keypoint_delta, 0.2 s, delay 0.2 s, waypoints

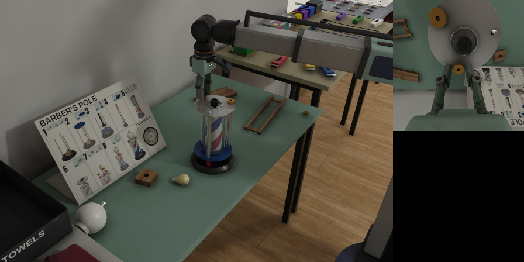R 26 627 1158, 0 100 0, -58 0 -82, 32. Base. Camera 893, 0 56 83, 100 0 0

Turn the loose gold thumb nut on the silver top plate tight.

R500499500502501457498501544 B500500500
